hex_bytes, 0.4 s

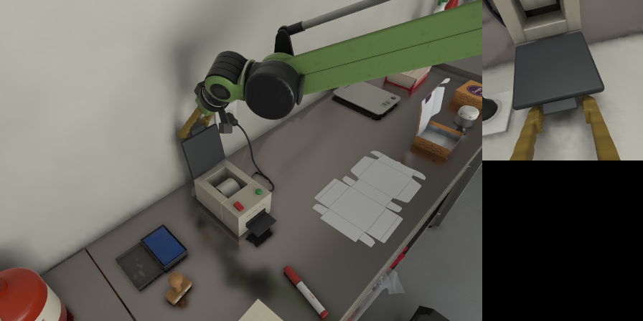R -130 549 706, -39 82 41, -73 -1 -68, 57. Camera 1631, 0 69 73, 100 1 0

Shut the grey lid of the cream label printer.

8D58017528068087D8690
